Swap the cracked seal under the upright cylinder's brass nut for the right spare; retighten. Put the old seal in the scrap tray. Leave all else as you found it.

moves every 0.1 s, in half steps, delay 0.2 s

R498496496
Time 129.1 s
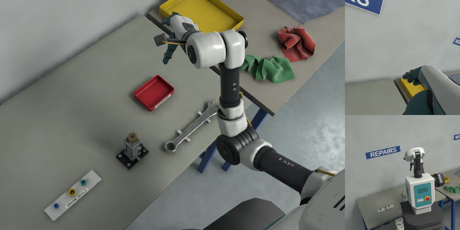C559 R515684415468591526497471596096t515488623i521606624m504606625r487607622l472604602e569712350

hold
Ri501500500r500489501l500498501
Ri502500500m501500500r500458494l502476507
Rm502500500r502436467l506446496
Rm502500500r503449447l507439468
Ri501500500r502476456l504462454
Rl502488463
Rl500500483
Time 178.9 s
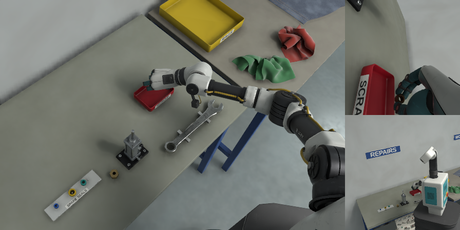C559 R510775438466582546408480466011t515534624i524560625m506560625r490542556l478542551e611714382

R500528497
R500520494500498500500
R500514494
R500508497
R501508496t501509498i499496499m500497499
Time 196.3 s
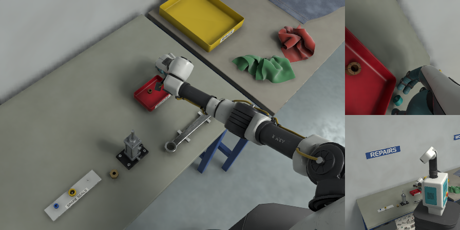C559 R525785461525594523433500574031t515524624i524570626m506570625r490540566l479539559e577717371

R505502494499504499500t500504500m500495500
R507502493t500504500i500492499m500495500
R507502493500504497500t500504500i500491499m500495500
R507502493500504497500t500504500i500492499m500495500
R507502493499504499500t500502500i500493500m500499500
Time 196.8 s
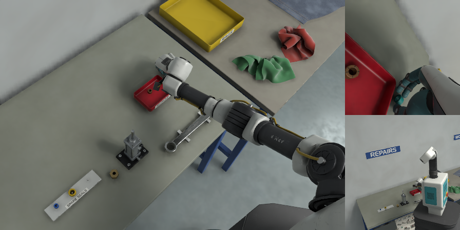C559 R525785461525594522435499576017t515531624i524564626m506562625r490540566l479539559e576717371

Rt500499500i499493500m500501500
Ri499493499
Rt500505499i499496498m500496499
Rt501511497i499496497m500494498r500500498l500501498
Rt501511497i499497498m500494498r500500497l501500497
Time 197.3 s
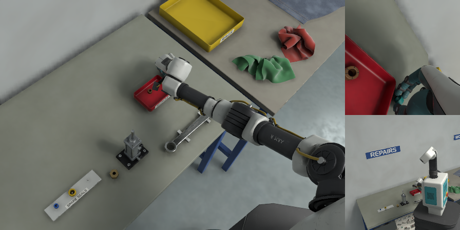C559 R525785461526594522436499577013t515531625i524556626m506562626r490540566l479539559e575717371

R505496494t501510497m499493498l501500497
R505490494t500510497m499492497r500500497l501501497
R504486496i500497499r500500497l500500498
R503482497t499505499i500499500m500493497l500500498
R503480497t499502500i501502501m500495498r499500497l500500498
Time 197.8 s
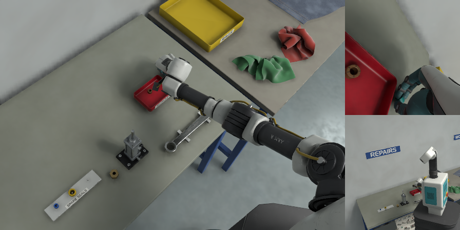C559 R525785461526594521436500577005t516536624i523553624m506561626r491540562l479540556e577718371

R503478497m500494498r499501498
R504482496m500495498l500501499
Rm500496498r500502500
R501494496r500501500
hold
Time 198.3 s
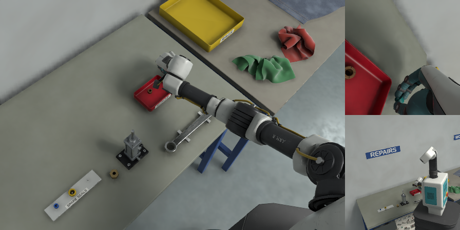C559 R525782461526594521436500577008t515534625i524555625m506560626r490541559l479540553e580718372

hold
hold
hold
R504494496
hold
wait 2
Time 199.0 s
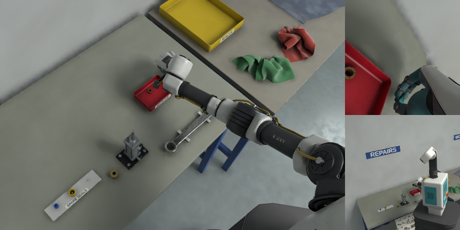C559 R525782461526594521436500577008t515534625i524555625m506560625r490542559l479540553e580718372

R510494495499504507500
R515494492499508516500
R521496489497512524500
R523496486495516530500t498504499l500500501
R526494486495518533500t498505498
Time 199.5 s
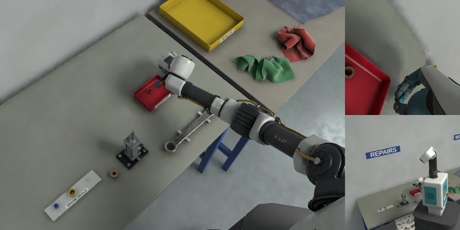C559 R527781460520596520440496580008t515534625i524555625m506560625r490542559l479540553e588721373

R526496486496518534500
R526496486495518536500
R526496483493518534500
R526496483493516534500
R525498484493516534500
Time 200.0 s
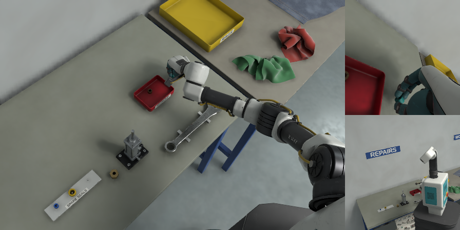C559 R532781457494599515456484588008t514535624i524555625m506560625r490542559l478540554e609720377

R525498484493518534500
R525498484496518534500t500504499
R525500484496518534500
R525500484493518534500
R523500483493518534500
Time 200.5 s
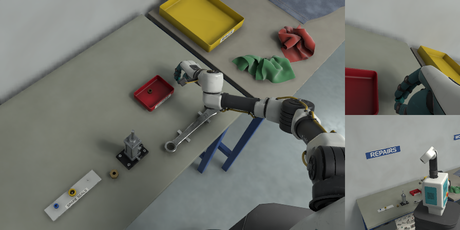C559 R538781453466593514476478594008t514535624i524555625m506560625r490542559l478540554e623716378

R523500483493518534500
R519502485494514527500
R512502489495510520500
R507504493498506514500
R504508496
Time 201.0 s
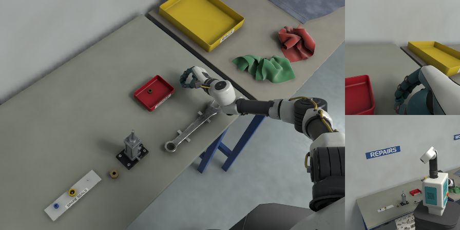C559 R543782450445582516496478598008t515534624i524555625m506560625r490542559l478540554e631714378

R500510497
R497508497499502501500t500503499m500497499
Rt500501500m500499500
R499498499500502500500t500499500i500501500m500501500
R499496499500504500500t500497500i500504500m500503500
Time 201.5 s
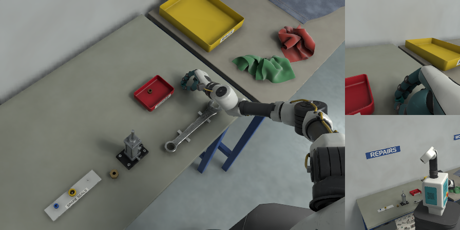C559 R543785449441579516499480598008t515534624i524555625m506560626r490542559l478540554e630717376

Rt500495500i500506500m500505500
R498496496500504500500t500488500i500514501m500512500r500500502l500500502
Rt500491500i500513501m500508500
R500496497501504499500
R499494499t500497500r500500502l500500502
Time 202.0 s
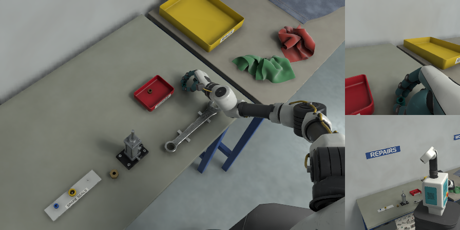C559 R543785449441579518502480598026t515526624i524565625m506569626r490542560l478540555e630717375

R499478499
R497460500500500497500t500499500r500500502
R496462499498496487500r500500502l501500501
R496474499496492478500r500500502l501500501
R494484500494488471500
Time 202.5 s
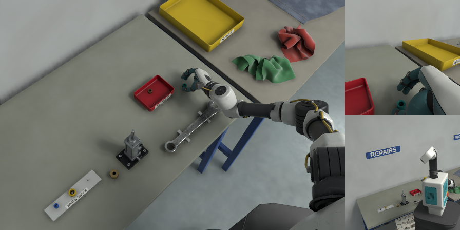C559 R543780449443580519503479598034t515522624i524571626m506571626r490542563l478540557e632712379

R493488502494488468500r500499501l500499501
R492492500494488465500r500499501
R493492499494486465500
R493492499494486465500r500499501l501500501
R494490500494486465500
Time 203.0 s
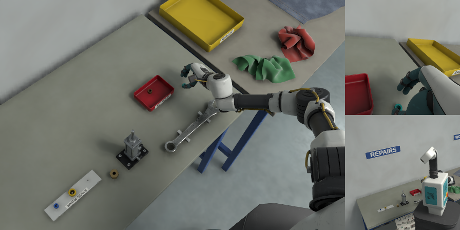C559 R543778450465593509488486598034t515522624i524571626m506571626r490541565l478539559e628708383

R493492499494486465500
R493492499495488466500
R496494499496490472500
R497494497496492480500
R500496497498496490500
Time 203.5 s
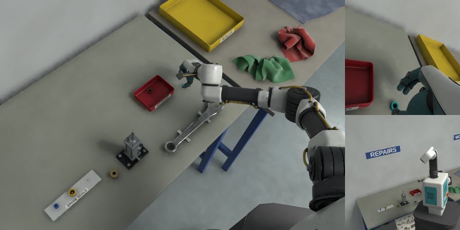C559 R542777450493600501474497597034t515522624i524571626m506571626r490540566l479539560e619711383

hold
R501496499
hold
hold
hold
hold
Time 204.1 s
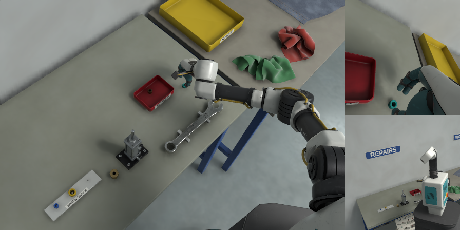C559 R542777450500600500471500596034t515522624i524571626m506571626r490540566l479539560e617712383

R499496499
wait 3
R505510497500496500500t500502500i500498499m500498499
R508522497500494500500t501507499i500495499m500495498r500501498l500500498
R508524497t500502500i500498500m500498500r500501500l500499500
R504518496500496500500t500505499i500497500m500497500r500500499l500500499
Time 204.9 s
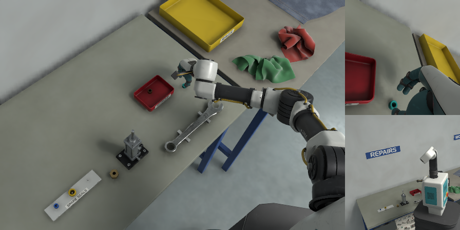C559 R542779450500600500470500595032t515523624i524570625m506570625r490540566l479539560e617713382

R503514497t500498501i500502501m500501501r500500501l500500501
R500514497i500502500m500501500
R500514497i500502500
R500512497t500505500i500494500m500495500
R501506499501502499500t500506500i500495500m500495500
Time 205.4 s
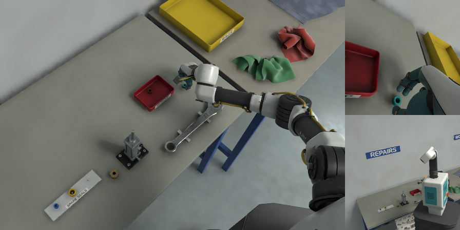C559 R543784450500600499468501595029t515525625i524569625m506569625r490540566l479539559e616716380

R501500499501504499500t500506500i500495500m500495500
R500496497500506500500t500505500i500494500m500495500
R500498497501506501500t500506500m500495500
R499498499501506501500t500505500i500494500m500495500
R500498497500504500500t500501500i500494500m500499500
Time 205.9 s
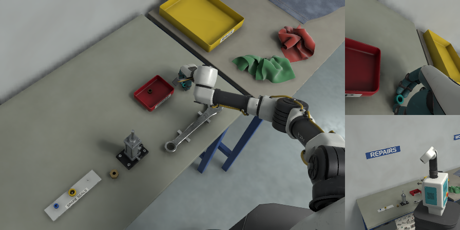C559 R543786450500600500471500596016t515531625i524561626m506562625r490540566l479539560e614718379

R500498497500504500500t500505498i500498499m500498499
R500498497500504500500t501510497i499497498m500497498r500500498l500500498
R500498497500504500500t502514495i498496497m499494497r500500497
Rt502513496i499495498l501500497
Ri499494498r500500497
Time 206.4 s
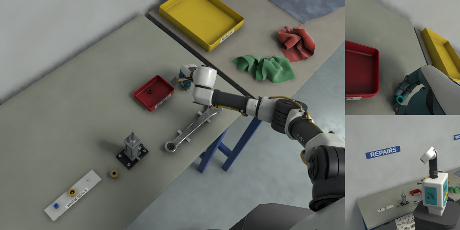C559 R543786450500600500474500597011t515533624i524559625m507560625r490540565l479539559e614718378

Rt501510497r500500497l501501498
Rl501500498
R500482497t500510497r500500497l500500498
R501458499
R498434496r500501497l500500498
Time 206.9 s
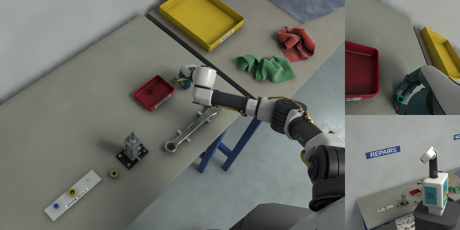C559 R543786450500600500475500597009t515534624i524559625m506559625r490540561l479540555e614718378

R494420489500498500500
R483418471500494500500r500501498l500501498
R467424447499492499500
R458428427499490499500r499501499
R452430419500486500500
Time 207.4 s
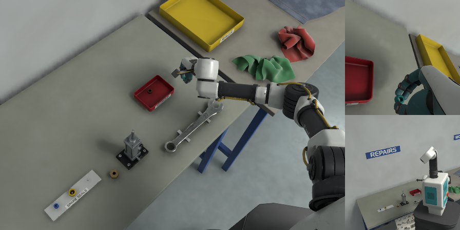C559 R541769446500600501472499596009t515534624i524558625m506559625r491541557l479540552e621702388

R449434416500486500500r499501499l500501499
R447436415499486499500
R447434415499486499500
R449434416499486499500
R449436416500486500500
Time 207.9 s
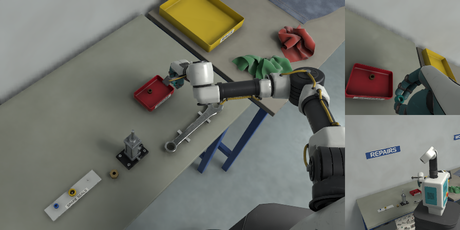C559 R528752425500600500462500592009t515534624i524558625m506559625r490542556l478541551e618699390

R449436416500486500500
R447438415500488500500
R446440414500488500500
R444450410500488500500
R442462405500488500500
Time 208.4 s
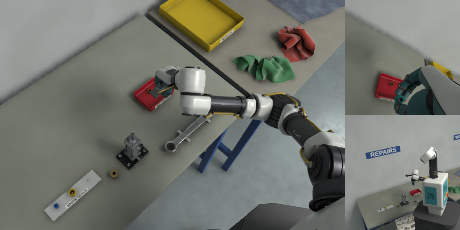C559 R515736404500600500451500587009t515534624i524558625m506559625r490542556l478542551e599723374

R442478403499488499500
R441490401500490497500
R445500408501492499500
R455506422500494500500
R472516448500496500500
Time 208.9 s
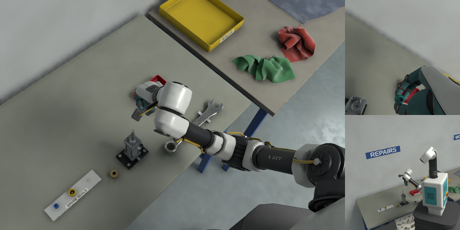C559 R500730380500600500443500582009t515534624i524558625m506559625r490542556l478542551e570734342

R487530475
R498530493
R501514499
R501500496
hold
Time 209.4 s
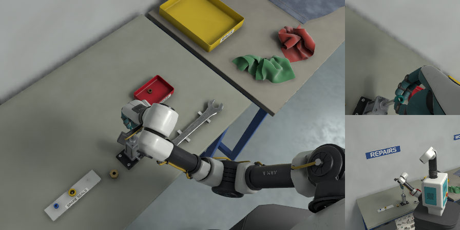C559 R494736371501600500441500581009t515534624i524558625m506559625r490542556l478542551e569736332

hold
hold
hold
R503498500
hold
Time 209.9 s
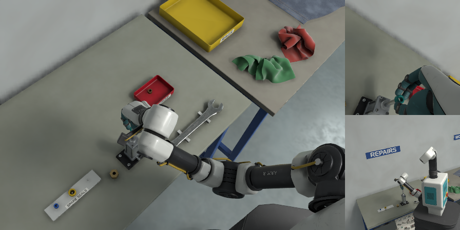C559 R494736371500600500441500581009t515534624i524558625m506559625r490542556l478542551e569736332

hold
R503496497
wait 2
R501498499
R500502497
R500508497
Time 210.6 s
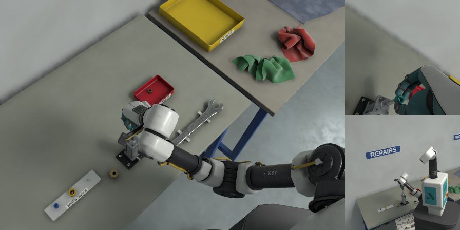C559 R495736371500600500441500581009t515534624i524558625m506559625r490542556l478542551e569736332

R500510497
R501512499
R501512499
R503522497
R501532499500498500500
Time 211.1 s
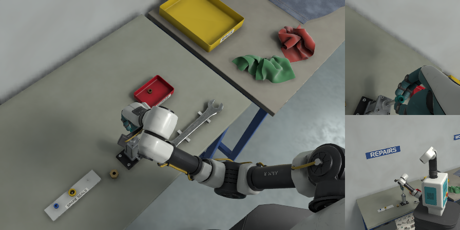C559 R494739371500600500441500581009t515534624i524558625m506559624r490542556l478542551e570737332

R501538499
R501536499
R500532497
R500524497
R501518499
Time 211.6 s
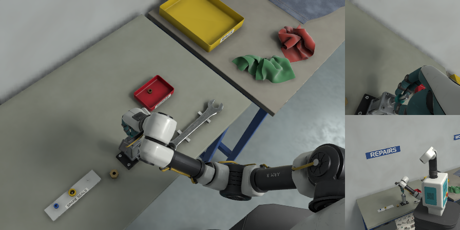C559 R495748371500600500440500580010t514533624i524558625m505558624r490542556l478542551e575740331

R501514499t501509498m501498500r500501500
R501506499500502500500t500503500i499498500m500499500r500501500
R500500497500504500500t500499500i500501500m500501500r500499500
R500496497500506500500t500497500i500503500m499503500r500499500
R501496499t500495499i500505499m500505499
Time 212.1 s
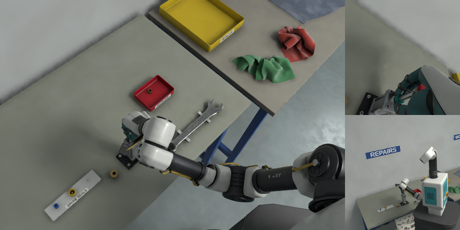C559 R494752371500600500441500581012t514532625i524559626m506559625r490543556l478542551e577741330

Rt501493500i500509500m500508500r500499504l500500503
R501496499500502500500t501495500i500507500m501506500l500499503
Rt501498500r500499507l501498506
Rl501499503
Rr500500504l500500503
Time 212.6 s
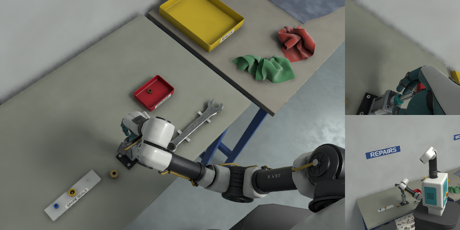C559 R494752371500600500443500582027t515525624i524568625m506568625r490541561l478540555e576740330

R503484497r500500502l500500502
R503460497r500500502
R500436497
R500420497l501500501
R498420493501494501500t500495500i500505500m500506500
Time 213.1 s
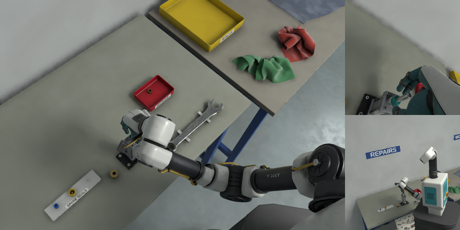C559 R494745371500600500443500582027t515526624i524568625m506568625r490540565l478540558e573739330

R491434484500484500500
R484458473500472500500l500499501
R480482466500464500500
R477498463500462500500
R475504462500460500500
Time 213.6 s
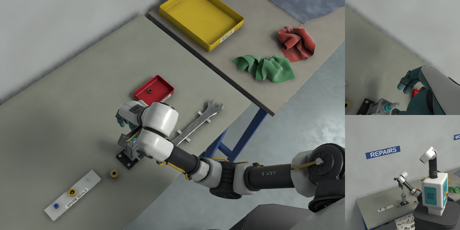C559 R491732367500600500430500571037t515521624i524573625m506574625r490540566l479539560e566735330

R475506462500460500500
R475508462500460500500
R475514462500460500500
R475524462500460500500
R478544464499464501500
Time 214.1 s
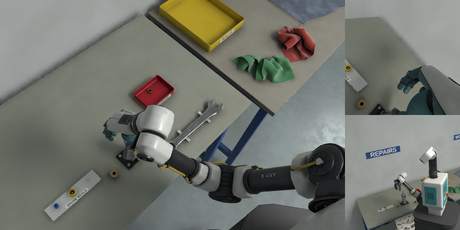C559 R484735357501600500409500542038t515521624i524573625m506574625r490540566l479539560e565735328

R481572470499468501500
R489596479500478500500
R495606490
R501610496500498503500
R503608497
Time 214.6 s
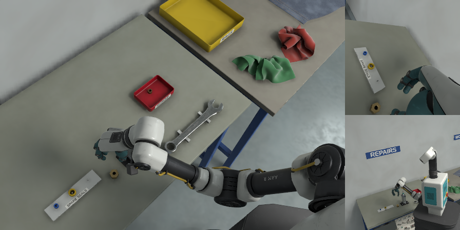C559 R480755351501600500402501520038t515521624i524573625m506574625r490540566l479539560e572739325

R503594497
R501574499
R501546499
R501518499
hold
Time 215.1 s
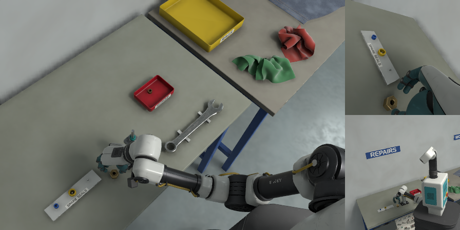C559 R480777351500600500402500519038t515521624i524573625m506574625r490540566l479539560e578742324

hold
R503508497
R503520497
R503524497
R501520499
R501518499
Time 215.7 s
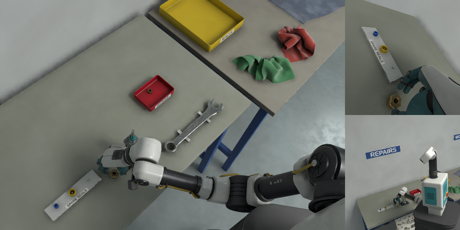C559 R480781351500600500402500520038t515521624i524573625m506574625r490540566l479539560e579743323

R501516499t500505500i500496500m500496500
R501510499500498500500
R501502499500496500500t500505500i500496500m500496500
R500496497500496500500t500504500i500496500m500496500
R500494497500496500500t500503500i500496500m500496500
